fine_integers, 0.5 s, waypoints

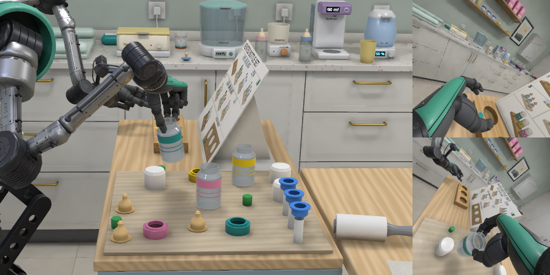R 281 -456 179, 23 4 -97, 79 58 21, 35, tips 15 22 124, 24 71 125, 7 71 125, -10 42 56, -22 42 51. L 503 -4 89, 80 -48 -36, -51 -86 -1, 66, tips 15 -6 124, 24 -87 126, 6 -87 125, -10 -40 66, -22 -39 60. Base. Camera -542 -1703 642, 57 76 -32, 80 -59 2
28101,-45620,17887,13412,26171,2077,3458,1522,2164,12405,2396,7112,12540,657,7132,12514,-1022,4196,5593,-2171,4151,5091,50348,-443,8915,22878,-6365,15691,6585,1501,-632,12444,2366,-8688,12561,582,-8745,12505,-1004,-4017,6625,-2172,-3929,5972,0,0,0

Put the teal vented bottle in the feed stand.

36374,-35666,18397,14000,24259,3321,1934,1726,4137,11910,2274,6132,12347,641,6136,12216,-1044,4213,5568,-2128,4151,5069,50344,-427,8939,22871,-6371,15690,6635,1515,-598,12444,2362,-8710,12560,581,-8766,12508,-1007,-4022,6580,-2145,-3927,5931,-11,5,5
